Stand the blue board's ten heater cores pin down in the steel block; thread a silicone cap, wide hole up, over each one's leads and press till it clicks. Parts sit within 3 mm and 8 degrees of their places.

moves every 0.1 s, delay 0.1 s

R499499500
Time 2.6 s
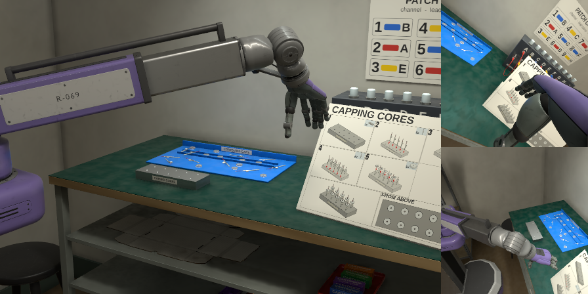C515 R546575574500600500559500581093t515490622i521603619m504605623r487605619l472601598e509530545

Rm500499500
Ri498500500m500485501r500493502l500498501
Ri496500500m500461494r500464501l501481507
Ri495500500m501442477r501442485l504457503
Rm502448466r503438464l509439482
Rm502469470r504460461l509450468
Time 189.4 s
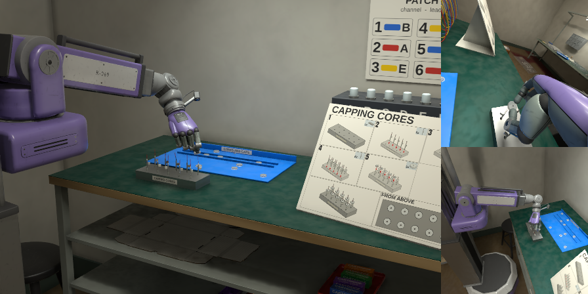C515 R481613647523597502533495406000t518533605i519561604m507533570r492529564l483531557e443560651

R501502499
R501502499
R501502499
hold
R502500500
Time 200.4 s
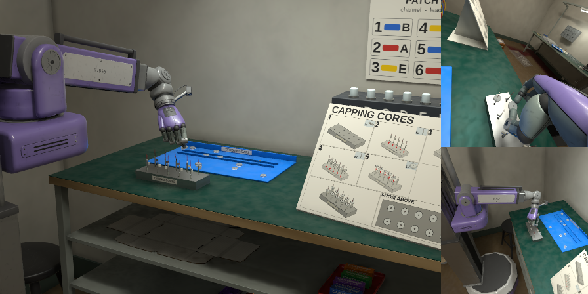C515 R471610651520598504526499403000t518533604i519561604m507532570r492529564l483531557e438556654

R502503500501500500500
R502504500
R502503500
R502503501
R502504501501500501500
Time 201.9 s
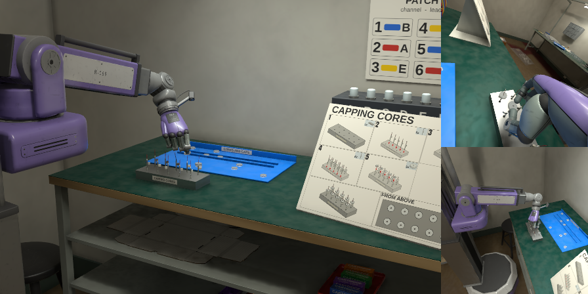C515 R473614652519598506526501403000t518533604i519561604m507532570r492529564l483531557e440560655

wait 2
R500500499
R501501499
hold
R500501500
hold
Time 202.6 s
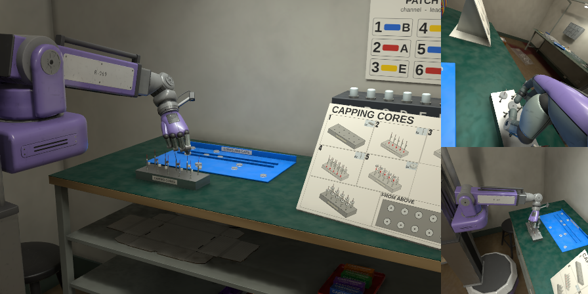C515 R473615652519598506526501403000t518533604i519561604m507532570r492529564l483531557e440560655

R500500499
hold
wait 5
R500496499
R500494499
R499493499
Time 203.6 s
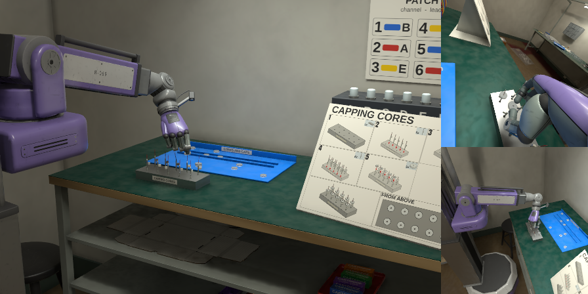C515 R473614652519598506526501403000t518533604i519561604m507532570r492529564l483531557e440559654

R498493499
R498491498
R498490498499500500500
R498492498
hold
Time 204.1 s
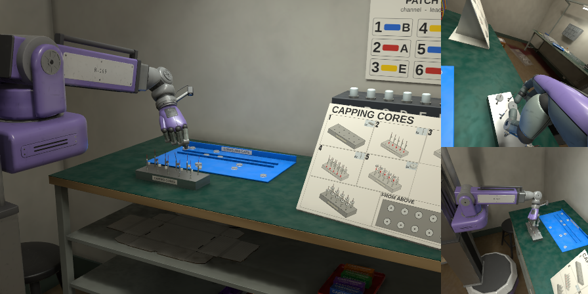C515 R472610652519598505526500403000t518533604i519561604m507532570r492529564l483531557e439556654

hold
hold
R501501499
R502503500
R502505500
R502505500t499504497
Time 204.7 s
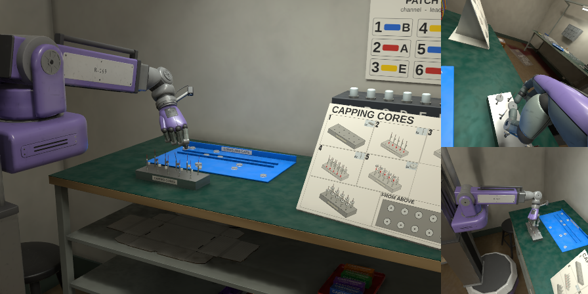C515 R472611652519598505526500403000t518533604i519561604m507532570r492529564l483531557e439557654

R501505500501500501500
R501505500
R502504499
R502503499
R501502500
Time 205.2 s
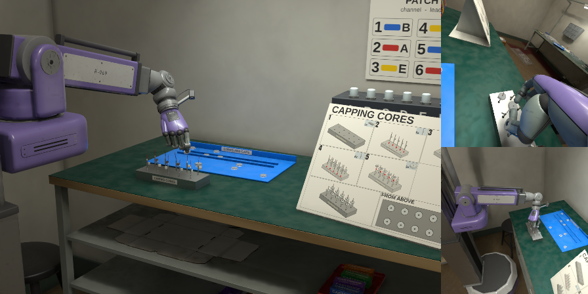C515 R473613652519598506526501403000t518534604i519562605m507532570r492529564l483531557e440559654

R500502500
R500502499
R500501499
R500501499
R500501499
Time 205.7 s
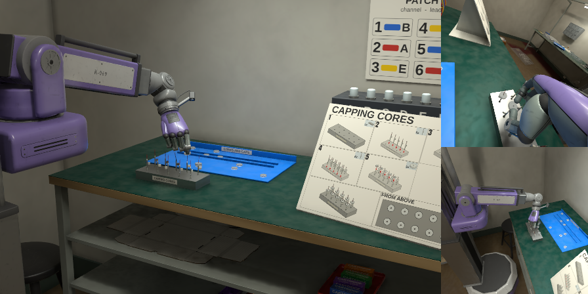C515 R473615652519598506526501403000t518534604i519562605m507532570r492529564l483531557e440560654

R500501499
hold
hold
hold
R501504500499500504500
R501508500497500509500
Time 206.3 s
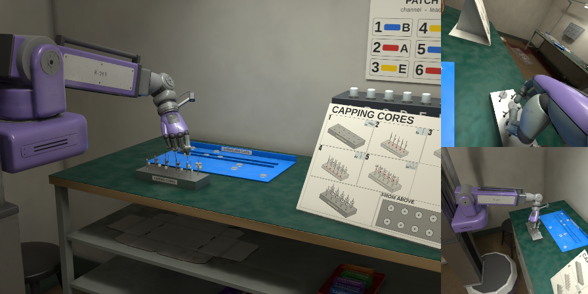C515 R473615652518598506526501403000t518534604i519562605m507532570r492529564l483531557e441560655

R501510500497500511500
R501510500497500510500
R500508499498500507500
R499506499
R500505499
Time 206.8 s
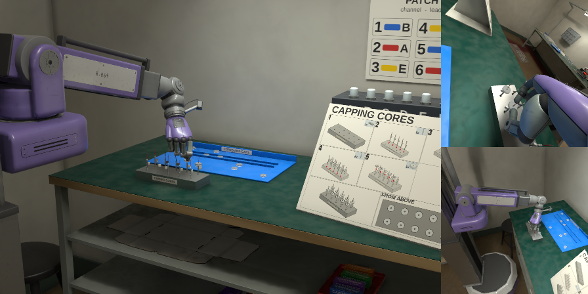C515 R472620652502600501525501403000t518534604i519562605m507532570r492529564l483531557e447564657

R500504500
R500503500
hold
R501501500
R500499500
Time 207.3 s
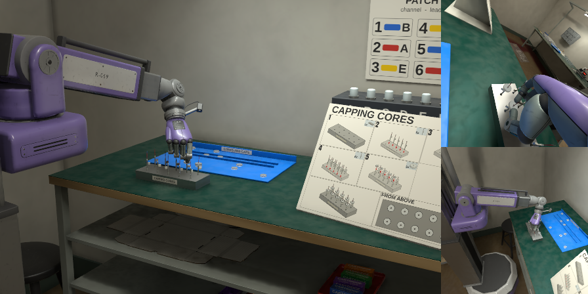C515 R472621652502600501525500403000t518534603i519562604m507532570r492529564l483531557e447564658

hold
hold
hold
R501499499t500502499i500497499r500500499
Rt500500499i500501500r500500501
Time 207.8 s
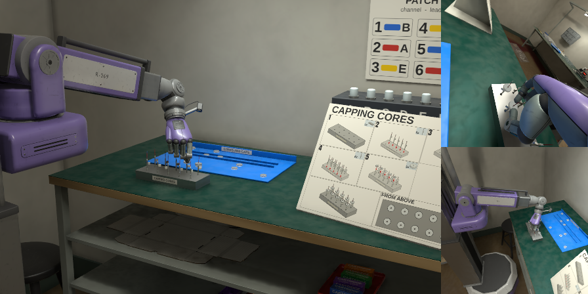C515 R472621652502600501525501403000t518534604i519562604m507532570r492529564l483531557e447564658

R500498499t500499500r499500500
R500497500r500500499
R500495500t500497500i500502500m500500504r500500502l500500502
R500491499t500494501i499506501m500502509r500501507l500499505
R500482499t500494502m500502511r500501506l500500509
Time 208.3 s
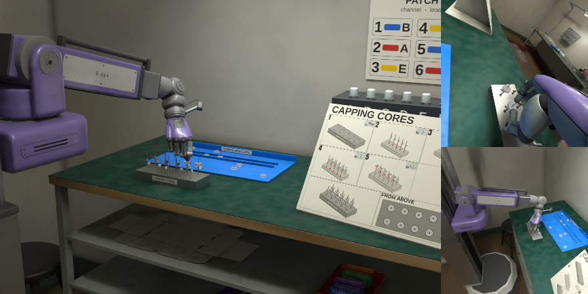C515 R472619652502600501525501403003t518531603i519565605m507533574r492529567l482531559e447562657

R501474501500499500500t500496501m499502510l500500505
R503471510500496500500t500498500m499502508r500501503l500502508
R506476522500493500500r499501503
R511490538500489500500r499501503
R515504551500484500500m500501502r499501503
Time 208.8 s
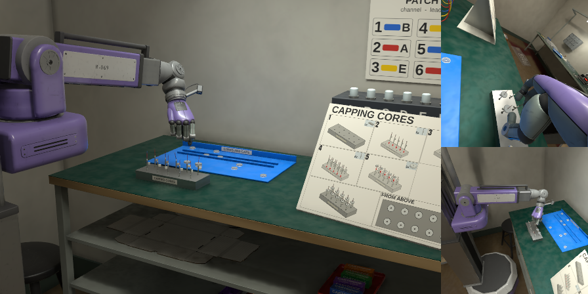C515 R475607662502600501535501406011t518526604i518569605m506535585r492531575l482532568e448553665

R517511559499482500500r500500502l500501502
R517513561500481500500r500500502
R517514563500480500500l501500502
R517513562500480500500r500500501l501500501
R518513564501480500500
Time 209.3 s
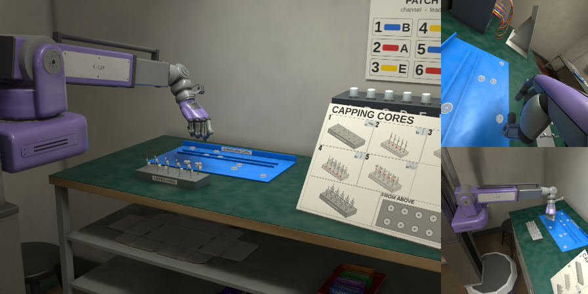C515 R484614694501600500565499424011t518526604i518569605m506536587r491531578l482532570e451560691

R518514563501481501500
R517515561501481500500
R515516557501482500500
R512520545501486500500
R510526532501490500500
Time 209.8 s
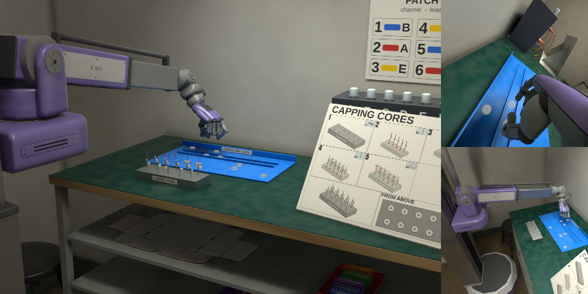C515 R493623725500600499585500448011t518526604i518569605m506536587r491531578l482532570e457568714

R505526515501494500500
R502523504
R500513499
hold
hold
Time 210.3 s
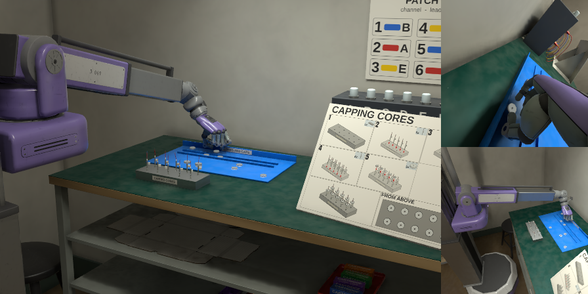C515 R494633730500600500588500453011t518526604i518569605m506536587r491531578l482532570e458576717

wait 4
R500498498
hold
hold
hold
R500502499
R500505498
R500506498
R500505499
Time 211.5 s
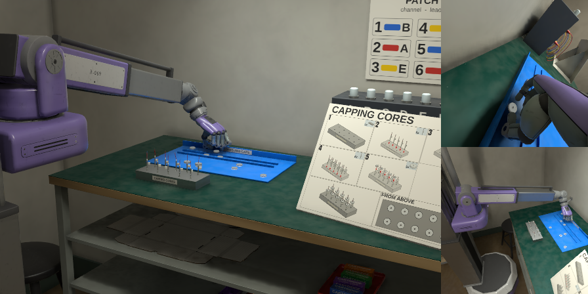C515 R494634729500600500588500453011t518526604i518569605m506536587r491531578l482532570e458578717

hold
hold
Rt500502500i500499501
Rt500505500i500496500
hold
Rt500504500i500495500
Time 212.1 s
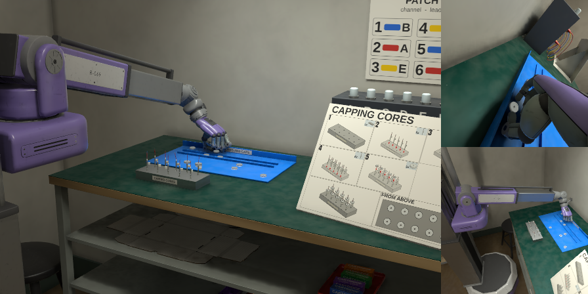C515 R495635729500600500588500453007t518529604i518567605m506536587r491531578l482532570e458578717

Ri501496500
Ri501496500
Rt500497499i500499500
R500500499t500500498i500498499m500500499r500500498l501500499
Rt500502498i500497498m500498496r500499496l501499496
